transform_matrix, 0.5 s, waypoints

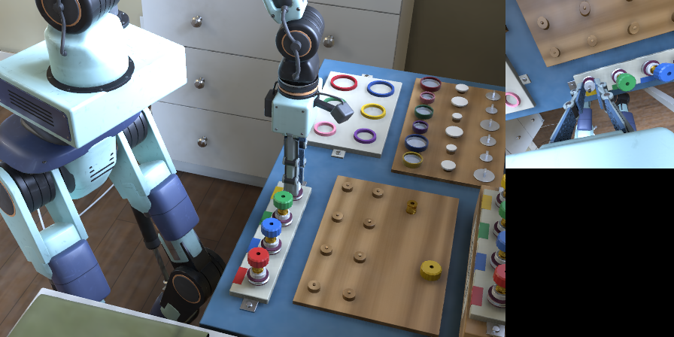R 374 133 54, 0 0 -100, 36 -93 0, 24. Base. Camera 949 -699 873, -49 61 -62, 78 63 0
matrix: 0.932 0.362 0.001 0.374 0.362 -0.932 0.002 0.133 0.002 -0.001 -1.000 0.054; gripper: 0.024
base: 0.000 0.000 0.000

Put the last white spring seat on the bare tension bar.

matrix: 0.932 0.362 0.004 0.374 0.362 -0.932 0.003 0.134 0.005 -0.001 -1.000 0.047; gripper: 0.012
